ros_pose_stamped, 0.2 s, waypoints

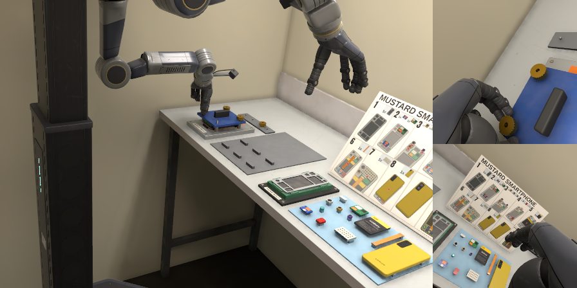R 354 -416 381, 0 0 -100, 100 0 0, 96, tips 15 -12 123, 21 106 124, 4 106 125, -13 107 122, -28 104 102. L 461 263 60, 0 -1 -100, -52 -85 1, 29, tips 15 -25 124, 24 -69 125, 7 -69 125, -10 -40 65, -22 -39 58. Base. Camera -397 -1120 679, 51 75 -42, 85 -51 10
right_pose: {position: {x: 0.3544, y: -0.4159, z: 0.3811}, orientation: {x: -0.707, y: -0.707, z: 0.001, w: 0.000}}
right_gripper: {position: 0.0960}
right_thumb: {thumb_x: 0.0150, thumb_y: -0.0121, thumb_z: 0.1231}
right_index: {index_x: 0.0211, index_y: 0.1057, index_z: 0.1242}
right_middle: {middle_x: 0.0040, middle_y: 0.1063, middle_z: 0.1253}
right_ring: {ring_x: -0.0125, ring_y: 0.1067, ring_z: 0.1216}
right_little: {little_x: -0.0281, little_y: 0.1044, little_z: 0.1022}
left_pose: {position: {x: 0.4614, y: 0.2629, z: 0.0598}, orientation: {x: 0.963, y: -0.270, z: 0.001, w: 0.004}}
left_gripper: {position: 0.0287}
left_thumb: {thumb_x: 0.0146, thumb_y: -0.0250, thumb_z: 0.1238}
left_index: {index_x: 0.0237, index_y: -0.0688, index_z: 0.1251}
left_middle: {middle_x: 0.0065, middle_y: -0.0686, middle_z: 0.1252}
left_ring: {ring_x: -0.0101, ring_y: -0.0399, ring_z: 0.0646}
left_little: {little_x: -0.0215, little_y: -0.0388, little_z: 0.0579}
base: {forward: 0.0000, left: 0.0000, turn_left: 0.000}

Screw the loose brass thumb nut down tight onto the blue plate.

right_pose: {position: {x: 0.3547, y: -0.4158, z: 0.3809}, orientation: {x: -0.707, y: -0.707, z: 0.001, w: 0.000}}
right_thumb: {thumb_x: 0.0149, thumb_y: -0.0120, thumb_z: 0.1231}
left_pose: {position: {x: 0.4617, y: 0.2624, z: 0.0600}, orientation: {x: 0.999, y: -0.033, z: -0.003, w: 0.002}}
left_gripper: {position: 0.0285}
left_thumb: {thumb_x: 0.0147, thumb_y: -0.0248, thumb_z: 0.1238}
left_index: {index_x: 0.0236, index_y: -0.0688, index_z: 0.1251}
left_middle: {middle_x: 0.0058, middle_y: -0.0684, middle_z: 0.1255}
left_ring: {ring_x: -0.0101, ring_y: -0.0399, ring_z: 0.0662}
left_little: {little_x: -0.0215, little_y: -0.0390, little_z: 0.0593}
base: {forward: -0.0003, left: 0.0000, turn_left: 0.000}
